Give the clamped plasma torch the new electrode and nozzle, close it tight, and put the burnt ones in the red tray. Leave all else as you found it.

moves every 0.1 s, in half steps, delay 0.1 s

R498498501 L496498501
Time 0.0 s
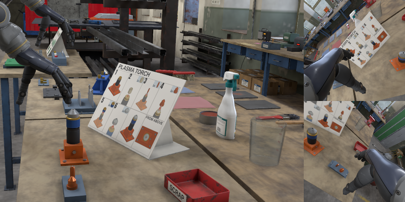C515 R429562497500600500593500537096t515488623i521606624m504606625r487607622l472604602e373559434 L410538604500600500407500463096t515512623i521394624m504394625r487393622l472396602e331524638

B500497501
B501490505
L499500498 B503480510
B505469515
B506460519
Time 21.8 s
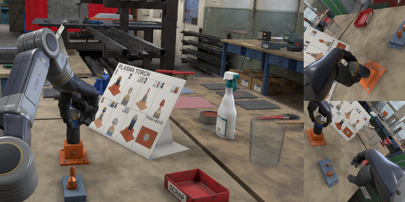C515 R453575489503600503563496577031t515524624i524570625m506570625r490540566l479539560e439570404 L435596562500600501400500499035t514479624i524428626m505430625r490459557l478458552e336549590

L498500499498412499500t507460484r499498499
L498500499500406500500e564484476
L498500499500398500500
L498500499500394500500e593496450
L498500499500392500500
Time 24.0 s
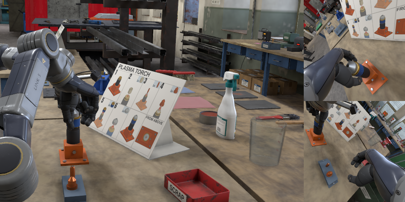C515 R453575489503600503563496577031t515524624i524570625m506570625r490540566l479539560e439570404 L435596562500600501502501400051t515486624i524421626m506420626r490460565l478460559e367548572

L497500501500596500500l500501501
L494498501500610500500e414492562
L493498500500610500500
L496498500500608500500e410506545
L498498499498604499500e422498534
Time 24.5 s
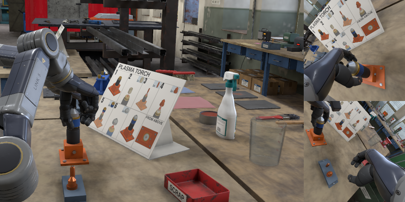C515 R453575489503600503563496577031t515524624i524570625m506570625r490540566l479539560e439570404 L434596562499600501422500437051t515486624i524421626m506420626r490460566l478461560e344547588

L498496499498594499500
L498496499498586499500e462510512
L500498500498582499500
L499498502499580497500
L498498499498580499500
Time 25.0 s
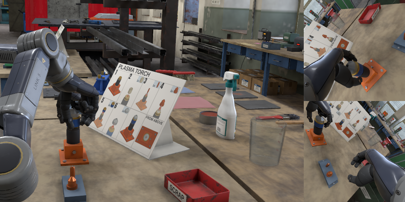C515 R453575489503600503563496577031t515524624i524570625m506570625r490540566l479539560e439570404 L435596562500600501401499517051t515486624i524421626m506420626r490460566l478461560e335550591

L498498499500584500500
L498500499500590500500e550516480
L498500499500594500500
L500498500500602500500
L498500499500606500500t500495500i500506499m500506499e607476442
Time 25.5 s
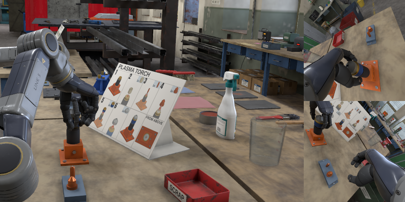C515 R453575489503600503563496577031t515524624i524570625m506570625r490540566l479539560e439570404 L435596562500600500446500584051t515486624i524421626m506420626r490460566l478461560e350554584

L498500499500598500500
L498498499503588499500t500495500i500506500m500506500
L497498498503560499500t500496500i500504500m501505500
L496496500502526501500t500496500i500499500m501505500
L494498501t499500500m500502500
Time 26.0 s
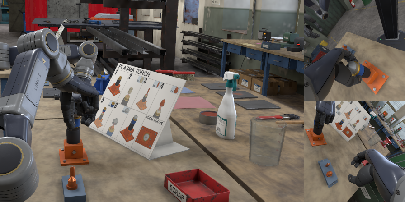C515 R453575489503600503563496577031t515524624i524570625m506570625r490540566l479539560e439570404 L435596561501600500515500599040t516482625i524427626m506427625r490460566l478461560e369547570

Lt500489498i499507499m500505498r500500499l501499499
Lt501473493i499515497m499512495r500500497l501499498
Lt502470491i499516496m499514494l501500497
L494498501503474499500t502470491i498515496m500516495r500500497l501500497
L496498500501438498500t502470491i498516496r500500497e431520565
